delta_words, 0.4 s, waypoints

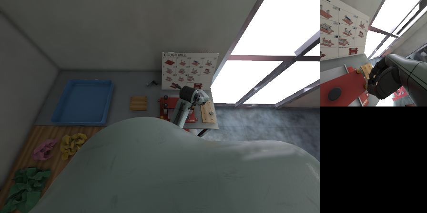R 233 724 393, 0 100 0, 88 0 48, 19, tips 20 36 148, 31 74 149, 7 74 149, -13 52 67. Base. Camera 1699, 0 89 45, 100 0 0

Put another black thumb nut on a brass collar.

R left 1 down 1 tipaway 0 close 15t502517495i498491497m500494498r500499500
